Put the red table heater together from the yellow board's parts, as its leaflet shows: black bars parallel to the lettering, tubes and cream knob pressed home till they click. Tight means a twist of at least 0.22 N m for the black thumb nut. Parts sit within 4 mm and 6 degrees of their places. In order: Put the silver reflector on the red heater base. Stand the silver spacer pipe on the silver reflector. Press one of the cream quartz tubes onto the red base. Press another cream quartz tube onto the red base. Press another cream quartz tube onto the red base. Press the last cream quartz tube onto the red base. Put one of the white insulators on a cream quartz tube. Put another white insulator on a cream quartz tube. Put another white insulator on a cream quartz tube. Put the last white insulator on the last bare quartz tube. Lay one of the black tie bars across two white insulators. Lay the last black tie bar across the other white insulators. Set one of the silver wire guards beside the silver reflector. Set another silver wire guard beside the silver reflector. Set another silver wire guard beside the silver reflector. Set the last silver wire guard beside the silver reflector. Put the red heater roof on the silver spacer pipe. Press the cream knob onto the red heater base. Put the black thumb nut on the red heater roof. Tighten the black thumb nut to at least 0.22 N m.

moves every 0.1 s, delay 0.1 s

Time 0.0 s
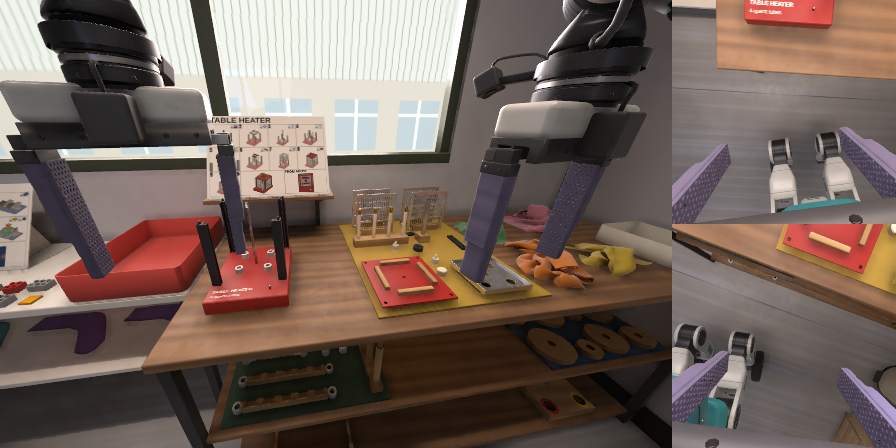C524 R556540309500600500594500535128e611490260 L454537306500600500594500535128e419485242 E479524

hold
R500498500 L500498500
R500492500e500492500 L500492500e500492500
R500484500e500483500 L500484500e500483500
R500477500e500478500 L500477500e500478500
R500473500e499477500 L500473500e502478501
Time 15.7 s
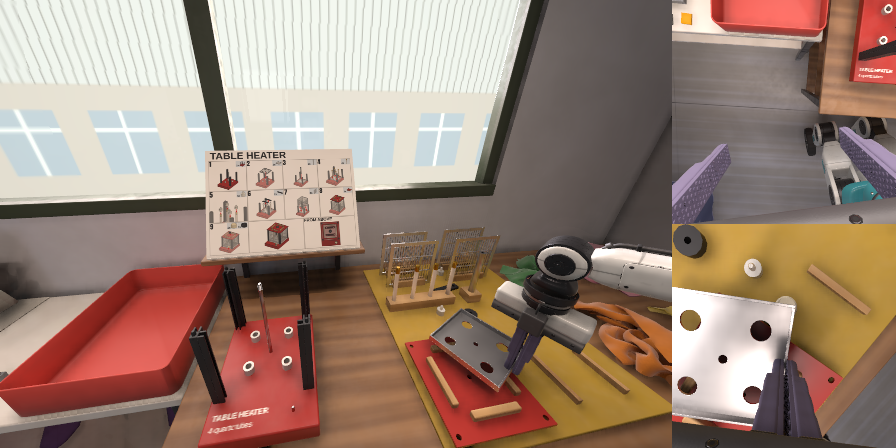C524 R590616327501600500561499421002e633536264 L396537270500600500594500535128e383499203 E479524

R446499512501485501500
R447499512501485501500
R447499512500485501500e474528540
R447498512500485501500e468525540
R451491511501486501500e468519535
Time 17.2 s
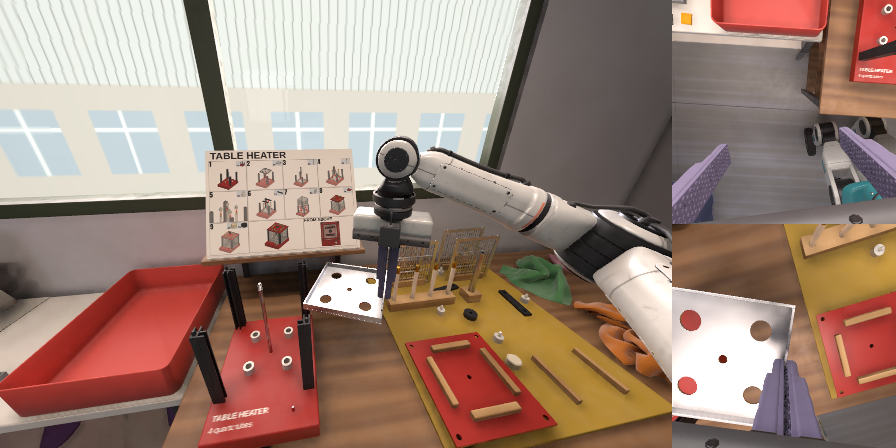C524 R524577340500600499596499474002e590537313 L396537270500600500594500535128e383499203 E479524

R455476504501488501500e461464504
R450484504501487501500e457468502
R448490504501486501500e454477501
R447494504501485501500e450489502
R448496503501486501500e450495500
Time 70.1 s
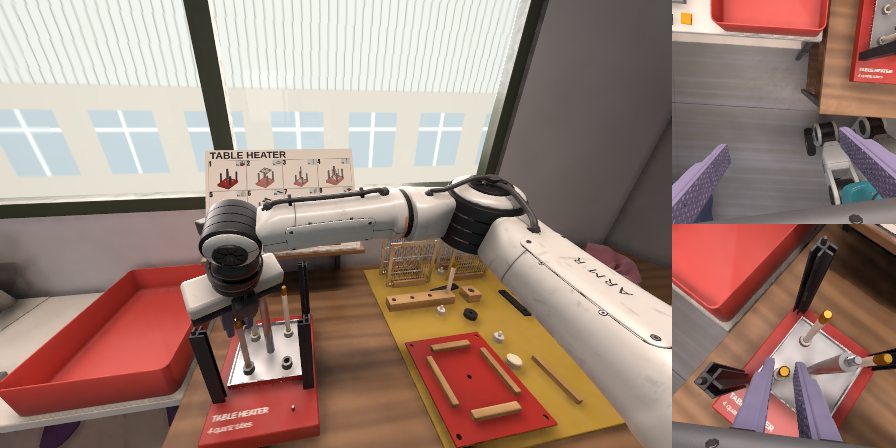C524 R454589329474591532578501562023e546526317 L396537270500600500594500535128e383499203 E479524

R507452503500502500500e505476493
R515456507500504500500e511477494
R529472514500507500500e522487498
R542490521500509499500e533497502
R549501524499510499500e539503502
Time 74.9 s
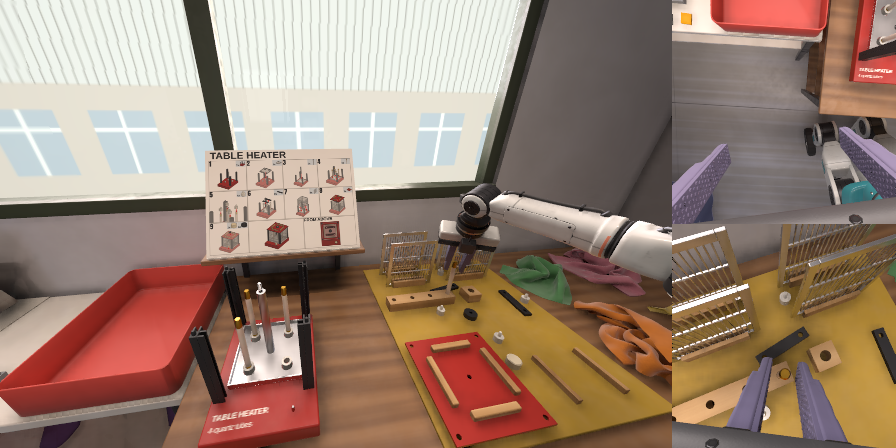C524 R591599392515591538593500464018e612539299 L396537270500600500594500535128e383499203 E479524

hold
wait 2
R500492500
R500482500
R498471499
R494467497500499500500e498488500
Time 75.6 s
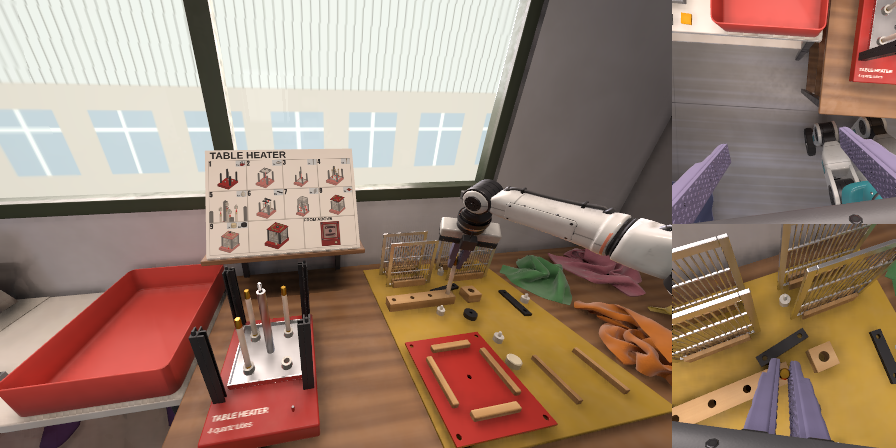C524 R591596392515591538593500464011e612538299 L396537270500600500594500535128e383499203 E479524

R478475489500496500500e500489498
R462487481500493499500
R453494476500491499500
R451496475500490500500
R450496474499490501500
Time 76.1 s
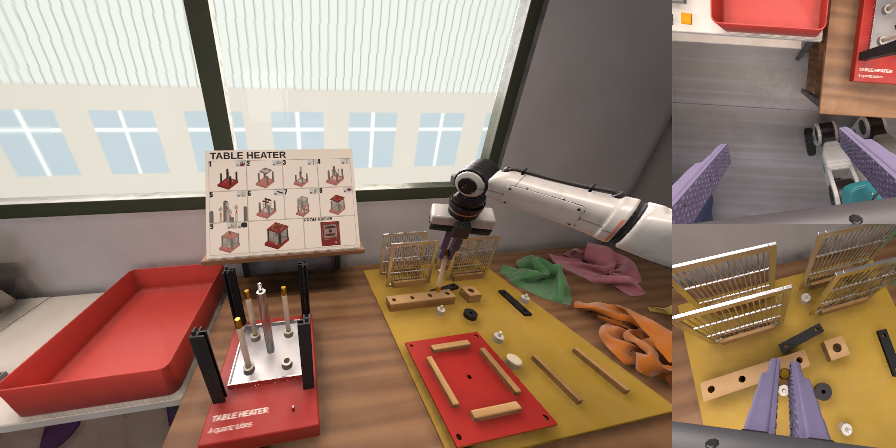C524 R576585385512591540596499473011e612534298 L396537270500600500594500535128e383499203 E479524

R450496475499490501500e492494506
R450497475499491500500e489491508
R450497474499491500500
R450496474499490501500
R450496474500490501500
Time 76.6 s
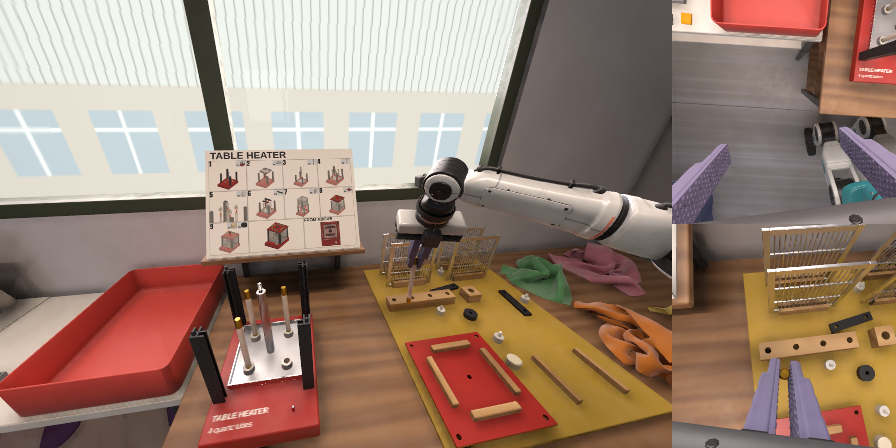C524 R549583371505591541600499490011e607531302 L396537270500600500594500535128e383499203 E479524

R450496474500490500500e480491512
R450496475500490500500e476489513
R450496475499490500500e474489513
R450496474499491501500
R450496474500491501500
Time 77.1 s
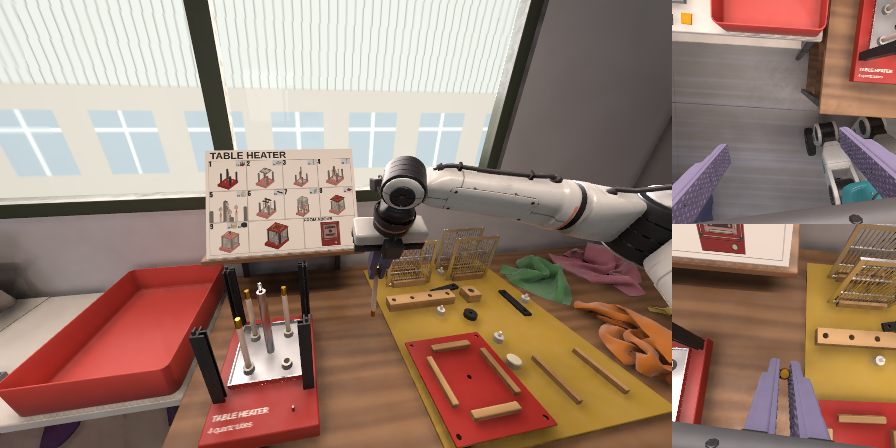C524 R521580357497591541600499509011e595527309 L396537270500600500594500535128e383499203 E479524

R450496474500490500500
R450496475500490500500e465491510
R450496475500490501500e465489507
R451496474500490501500
R452497475500491500500
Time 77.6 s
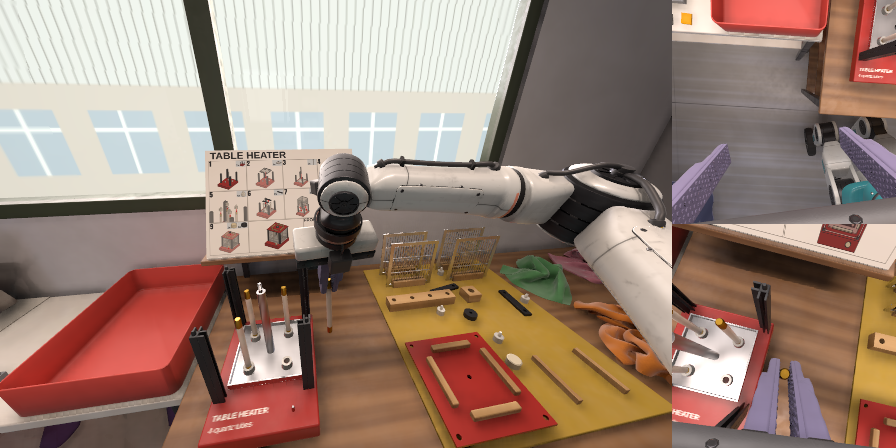C524 R494578343490591540596499527011e576522315 L396537270500600500594500535128e383499203 E479524

R457501478500492500500
R465506482500493501500
R480512489500495501500
R493516496
R500511500
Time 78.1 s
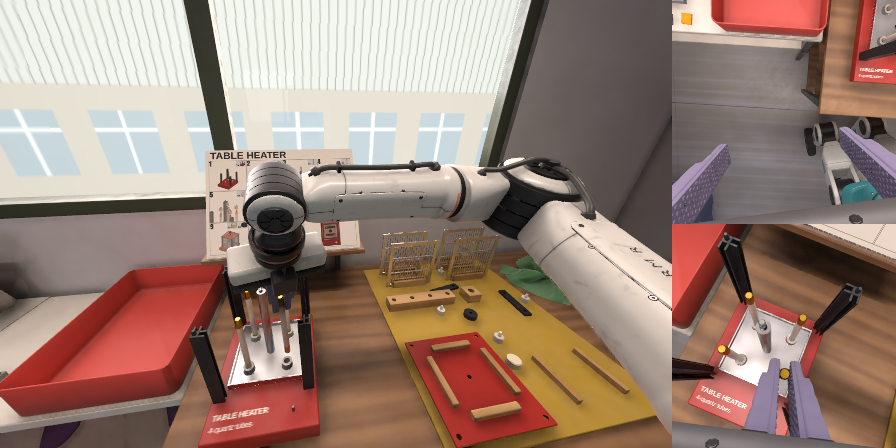C524 R474580333484591538592499540011e559521317 L396537270500600500594500535128e383499203 E479524

hold
R500500500
hold
hold
R500503499
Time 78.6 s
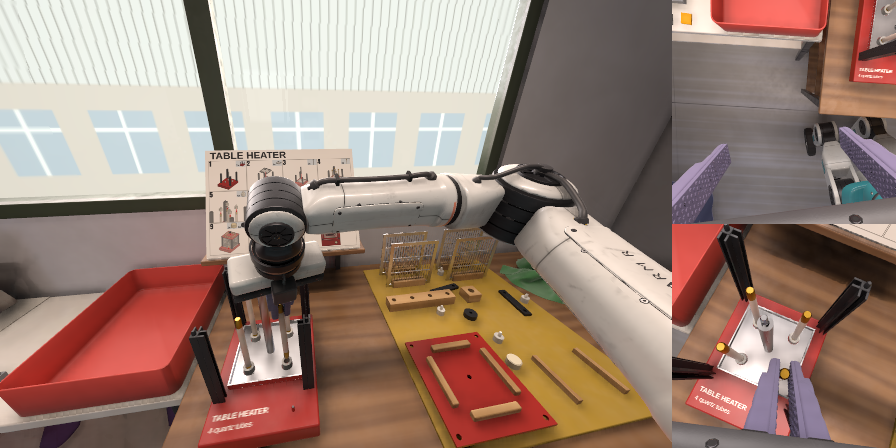C524 R474583333484591538592500540011e559523317 L396537270500600500594500535128e383499203 E479524

R499507499e499500500
R499509499e499500500
R500508500
R500510500
R500511500499500501500
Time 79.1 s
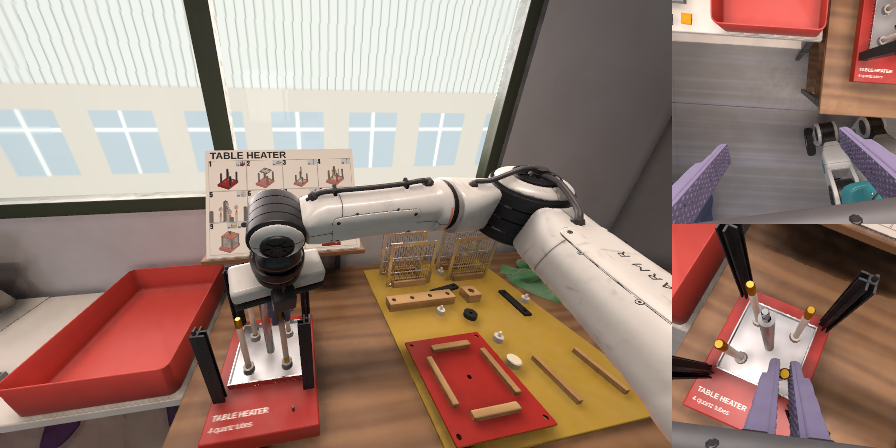C524 R473587332484591538592499540011e559523317 L396537270500600500594500535128e383499203 E479524

R500511500
R501511500
R500511499
R500514500
hold
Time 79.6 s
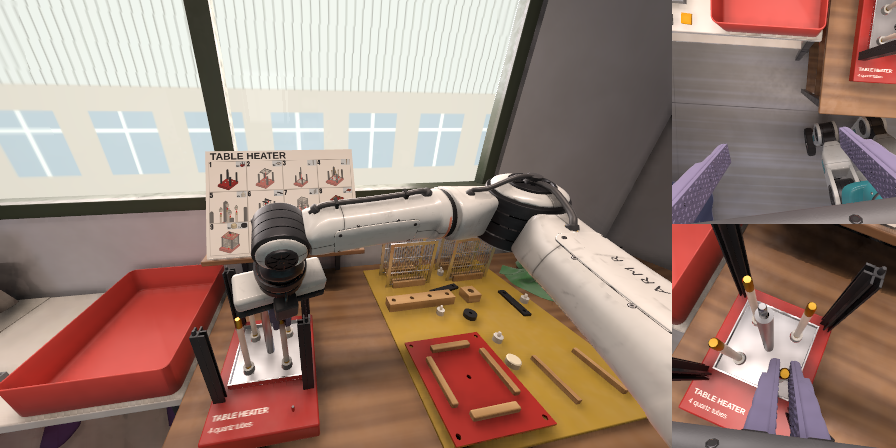C524 R473590333483591538592500540011e559526318 L396537270500600500594500535128e383499203 E479524

hold
R500509499
R500505499
R500501499
R500498499
R500497499
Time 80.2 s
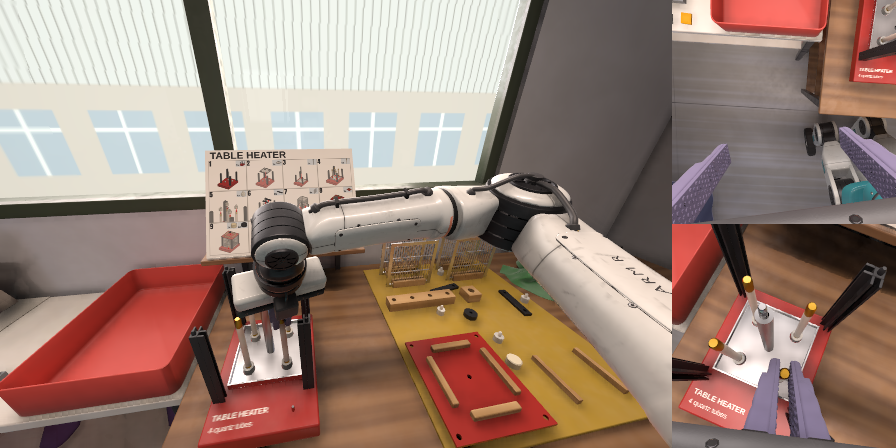C524 R473590333483591538592500540011e559526318 L396537270500600500594500535128e383499203 E479524

hold
hold
R500498499500500500512
R500500499
hold
hold
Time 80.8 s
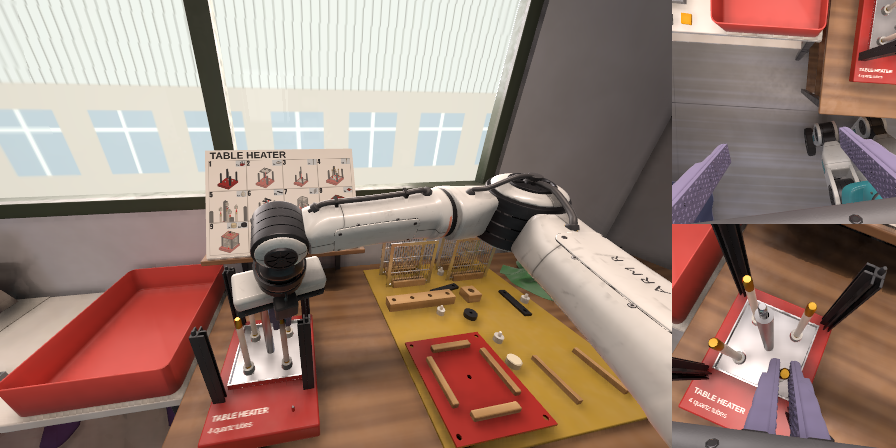C524 R473590333483591538592500540011e559526318 L396537270500600500594500535128e383499203 E479524

hold
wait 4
R500499500
R501494500
R502478501
R507466503500501500500e508483495
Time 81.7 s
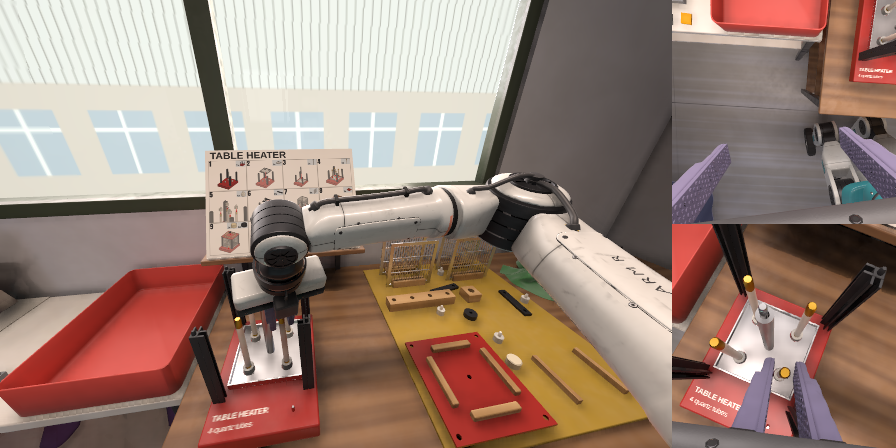C524 R474589332483591537592500540023e559525318 L396537270500600500594500535128e383499203 E479524

R522473509500502500500e521487495
R537489516500503500503e536497496
R545504520499503500500
R547513521500503500505
R547518521500503499500
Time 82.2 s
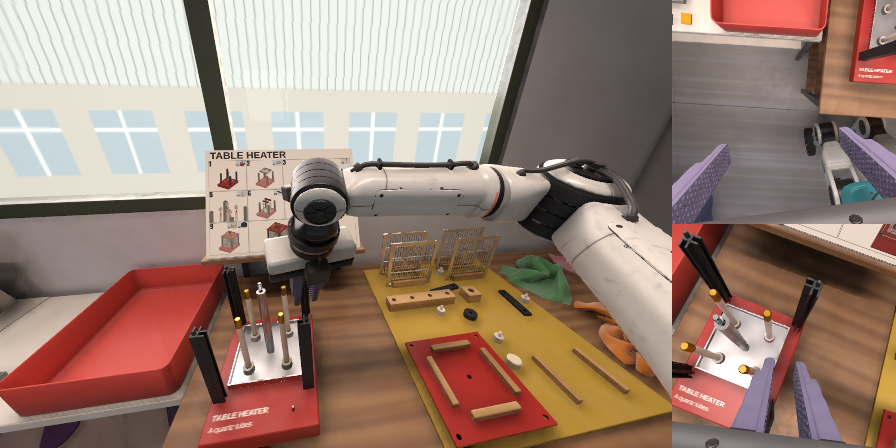C524 R488579339484591538593501537023e573522315 L396537270500600500594500535128e383499203 E479524

R547519520500503499500
R547519520500504499500
R547519521500504500505e539513484
R547519521500503500500e536512482
R547519521500503499500e532513482
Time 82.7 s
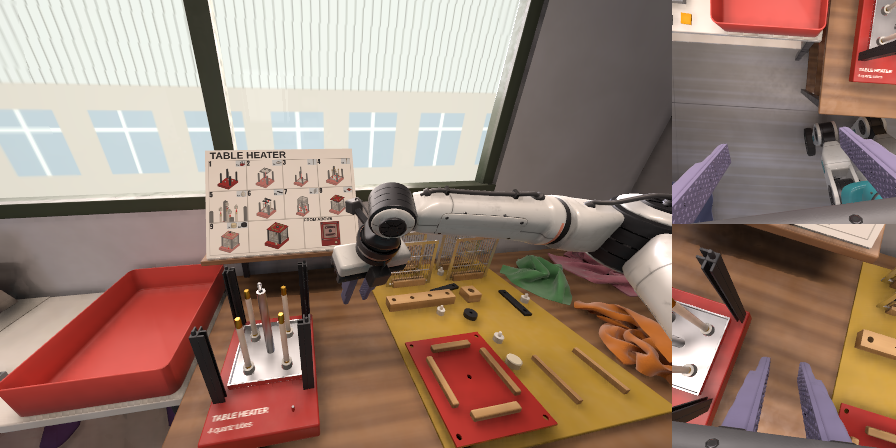C524 R514590350487591539595501531033e596531309 L396537270500600500594500535128e383499203 E479524

R547520520500504499500e530514481
R547519521500504500505e529513479
R547519520500503500500e524511480
R547518520500503500500
R547518521500504500500
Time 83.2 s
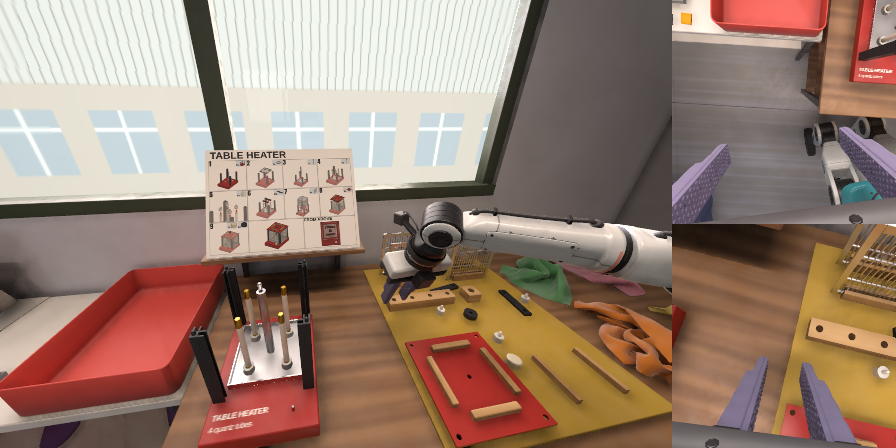C524 R539600361489591539597501525038e612538298 L396537270500600500594500535128e383499203 E479524

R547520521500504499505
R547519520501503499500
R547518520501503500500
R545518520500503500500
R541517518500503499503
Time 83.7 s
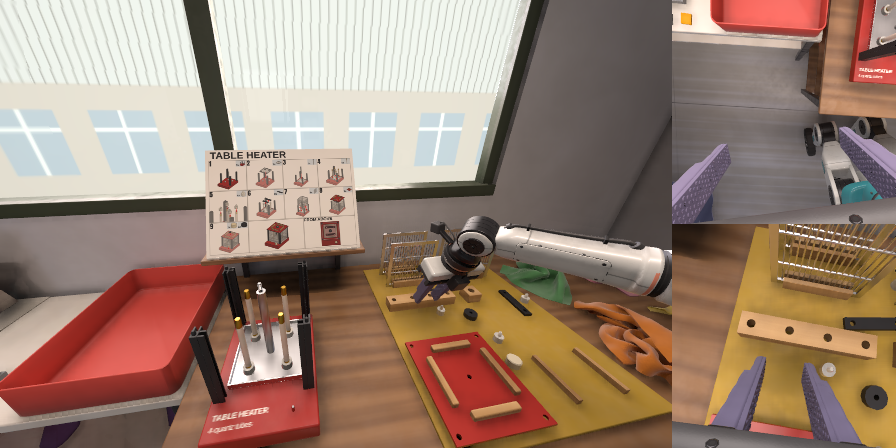C524 R565610372492591540598500519043e621543289 L396537270500600500594500535128e383499203 E479524

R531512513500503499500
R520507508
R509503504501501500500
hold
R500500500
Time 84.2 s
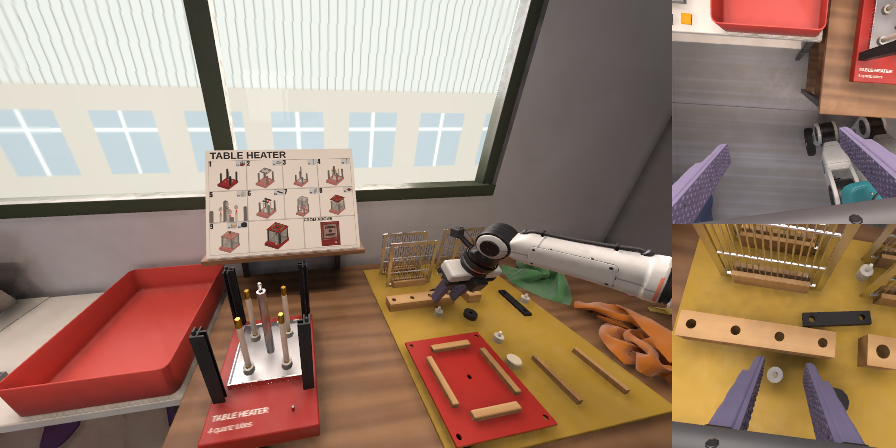C524 R580616378494591540599500516046e622545287 L396537270500600500594500535128e383499203 E479524

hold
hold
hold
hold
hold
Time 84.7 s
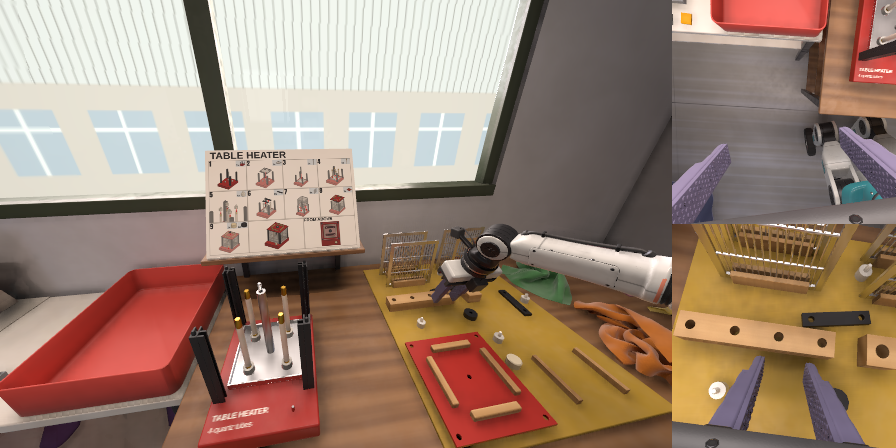C524 R580616378494591540599500515046e622545287 L396537270500600500594500535128e383499203 E479524

R495500497500501500500
R488500493500502500500
R478500487500504500500e497497503
R470500483500506500500e495496506
R468500481500506500500e492497508
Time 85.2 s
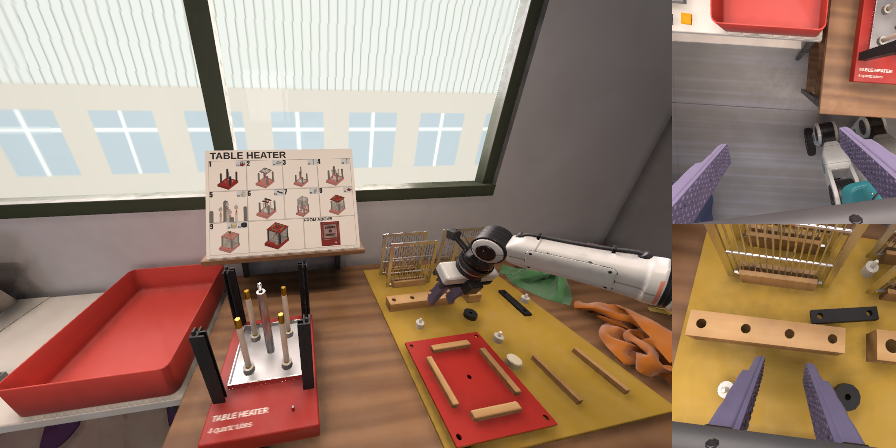C524 R573617374496591541599500511046e621544289 L396537270500600500594500535128e383499202 E479524

R471501483500506500500
R479500487499504500500
R488500492499502500500
R494500496
hold
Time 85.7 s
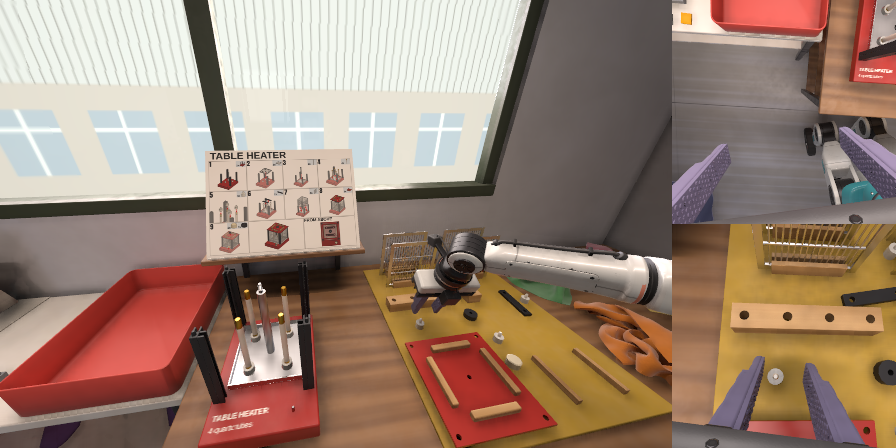C524 R562617368499591541600500503046e619544292 L396537270500600500594500535128e383499203 E479524

hold
hold
R499508499500501500495
R498517498500501500492
R497522498
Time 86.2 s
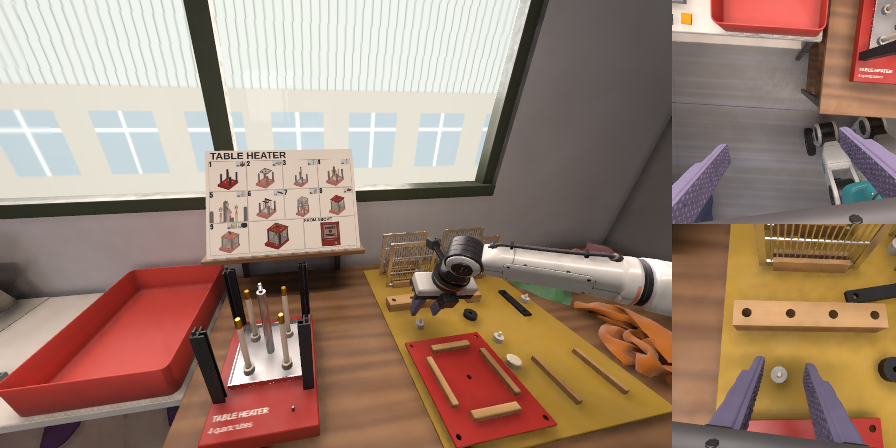C524 R561619367500591540600500502046e618544292 L396537270500600500594500535128e383499203 E479524

R497523499
R498519500
R500514500
R501507500
hold
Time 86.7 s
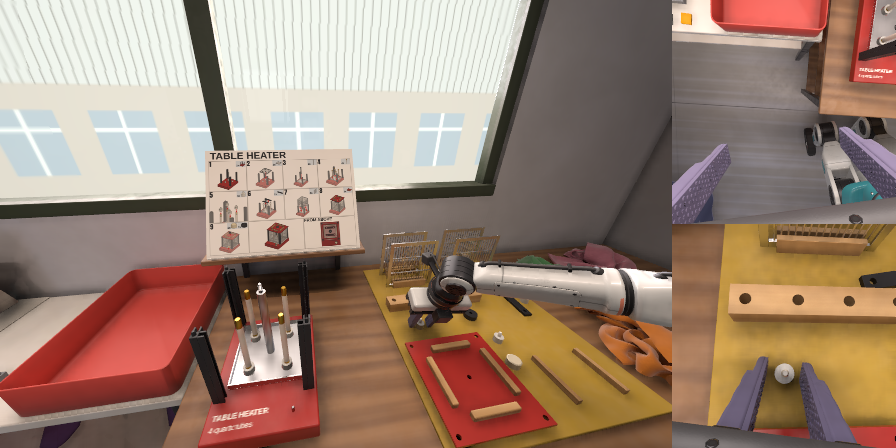C524 R560629366500591540600500502038e617546294 L396537270500600500594500535128e383499203 E479524

hold
R499500500500500500462
hold
R500500500
hold
hold
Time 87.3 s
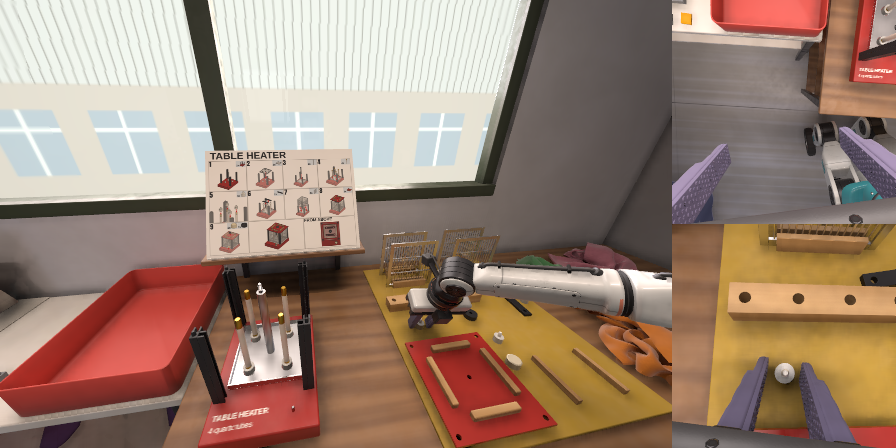C524 R560629366500591541600500502027e617547294 L396537270500600500594500535128e383499203 E479524

hold
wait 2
R495484499500499500500
R488469498500498500500
R474466496500496500500e493489507 Le500501500
R461470494500493500500e487489514
